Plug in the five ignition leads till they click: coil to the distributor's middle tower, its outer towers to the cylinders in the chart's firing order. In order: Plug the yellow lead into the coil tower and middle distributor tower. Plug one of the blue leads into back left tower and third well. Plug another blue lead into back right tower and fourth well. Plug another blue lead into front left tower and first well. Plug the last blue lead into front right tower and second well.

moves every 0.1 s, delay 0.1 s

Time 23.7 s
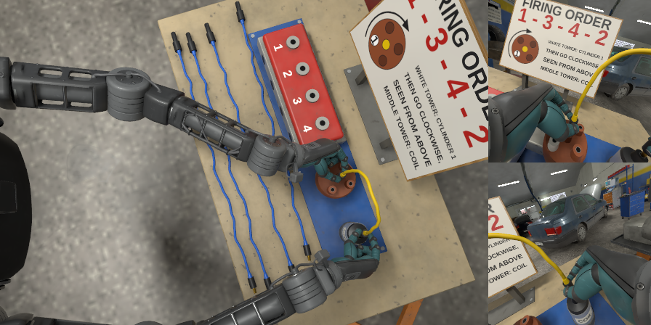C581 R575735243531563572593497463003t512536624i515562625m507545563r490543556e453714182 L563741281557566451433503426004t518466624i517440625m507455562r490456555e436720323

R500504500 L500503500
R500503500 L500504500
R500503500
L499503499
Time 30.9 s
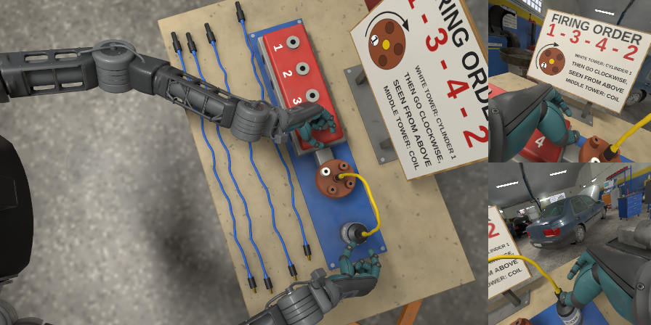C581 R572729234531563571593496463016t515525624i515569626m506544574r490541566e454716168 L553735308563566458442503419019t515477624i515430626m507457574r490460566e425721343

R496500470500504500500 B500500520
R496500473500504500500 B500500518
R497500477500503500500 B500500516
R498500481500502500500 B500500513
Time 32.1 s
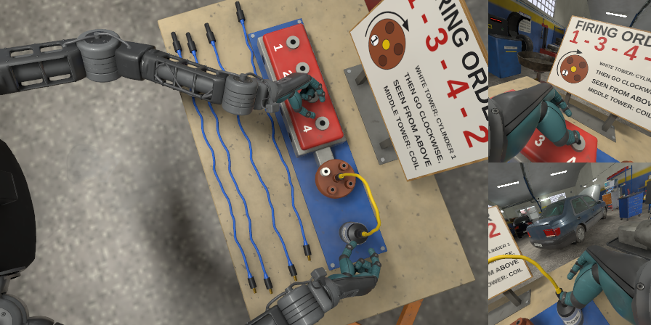C581 R572729235531563571593496463016t515525624i515569626m506544574r490541566e456716165 L549735323566566463448503415019t515477624i515430626m507457574r490460566e419721348

R474492492491498501500 L474494491505502504500
R462490488487497501500 L460492487508503507500
R458491488484495501500 L453491487510504509500e488502523
R463494489482495502500 L452492494512505510500e488497525
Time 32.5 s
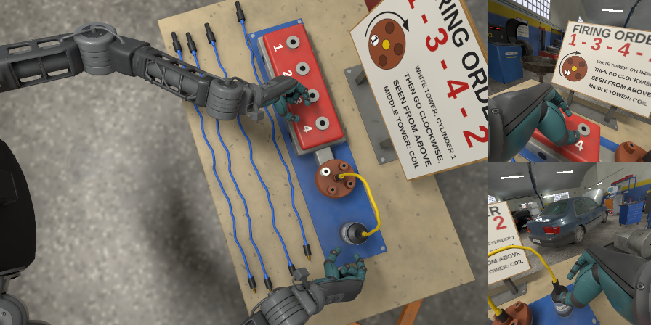C581 R558726230528574561594491468016t515525624i515569626m506544574r490541566e450712154 L533732318558575468444508417019t515477624i515430626m507457574r490460566e414723356

R470499492481495502500 L455495503514505511500e489494524
R477504495481495502500 L461500513515506513500
R481507496481495502500 L467504520515506513500
R483508496481495502500 L470506524515506513500
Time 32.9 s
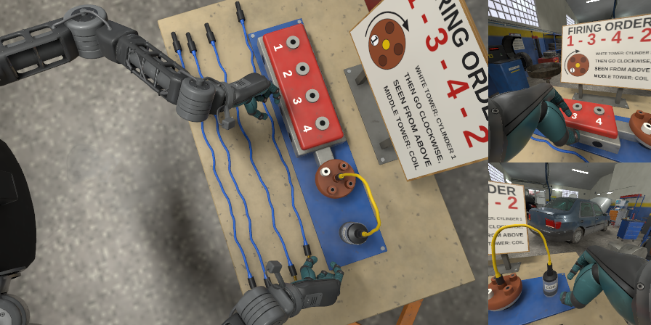C581 R546728226523590537596485479016t515525624i515569626m506544574r490541566e447708150 L514733324541590483436515425019t515477624i515430626m507457574r490460566e409721365

R484509497481494501500 L471506525515506512500
R484510497481494502500 L472506525514505512500
R484509497482495502500 L472507525514505512500e487490519
R484509497482496501500 L472507525515505512500
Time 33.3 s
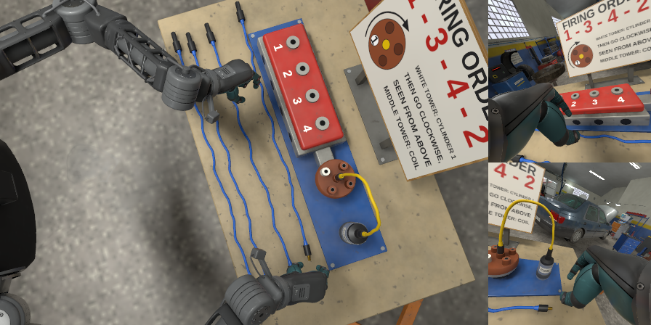C581 R539732223519597513598482491016t515525624i515569626m506544574r490541566e448707150 L502736335524597500427518434019t515477624i515430626m507457574r490460566e404718373

R484510497481495501500 L472507525515505512500
R483511497481495502500 L472508524514506512500
R484509497482495502500 L472508524514506512500
R484510497482495501500 L471508525514505513500
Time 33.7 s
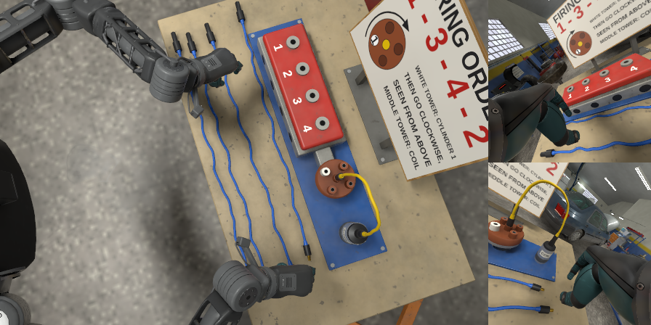C581 R532737221518598487598482503016t515525624i515569626m506544574r490541566e448706151 L489739346508598520419518444019t515477624i515430626m507457574r490460566e397715380

R484510497481496501500 L471507525514505512500
R483511497481496502500 L472508525515505512500e485490514
R483511497481495502500 L472508525515505512500
R483511496481495502500 L472508524514505512500
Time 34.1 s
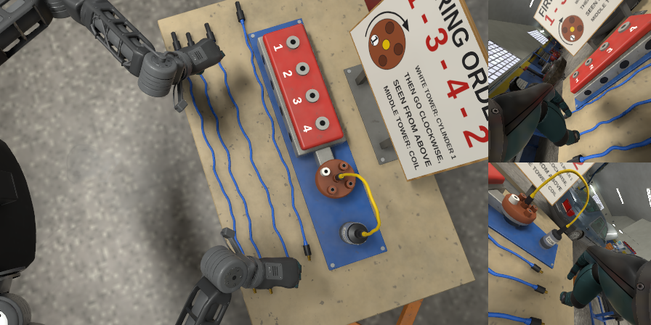C581 R525741218518591462598486514016t515525624i515569626m506544574r490541566e449707152 L476742358493591540412514454019t515477624i515430626m507457574r490460566e390712386

R483511496482495501500 L472509524514505512500
R483513497482495501500 L471510524515505512500
R482516496481496502500 L471513524514505512500
R480521495481496502500 L472519522514505511500
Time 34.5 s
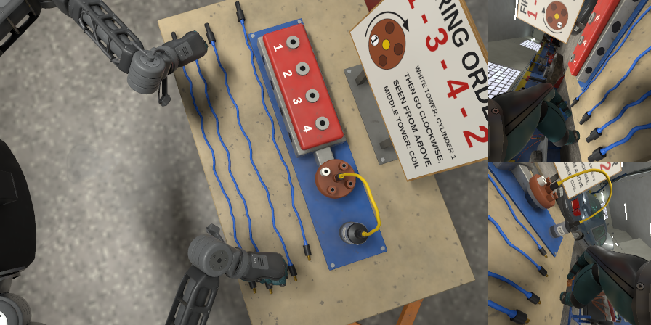C581 R519746216520580443597492522016t515525624i515569626m506544574r490541566e450708154 L465746367483581557408508462019t515477624i515430626m507457574r490460566e382710391

R479527494482496501500 L474526518513505511500
R480529494485496501500e501502502 L479528513511504509500e489503505
R483527495489497501500e503496503 L484527509508503507500e492503503
R488520497492498501500e503495502 L490520506506502505500
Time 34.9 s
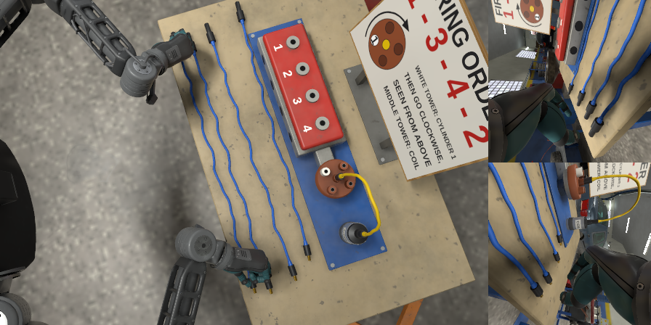C581 R510758213523565427596499529016t515525624i515569626m506544574r490541566e451709154 L455757374477567571405500469019t515477624i515430626m507457574r490460566e377712394

R492514498495499501500e502498502 L493514503504501503500
R496507499e501499501 L496507502
R499502500499500500500
R500500500 L500500500
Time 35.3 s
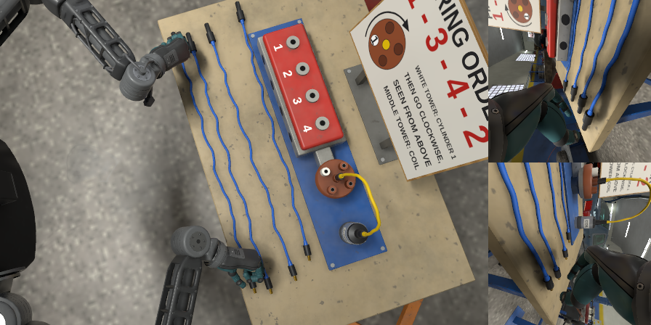C581 R508760212523562425595501530016t515525624i515569626m506544574r490541566e452708155 L453760375476564573405500469019t515477624i515430626m507457574r490460566e376713394

R500500500
hold
hold
hold
R500503500 L501505500
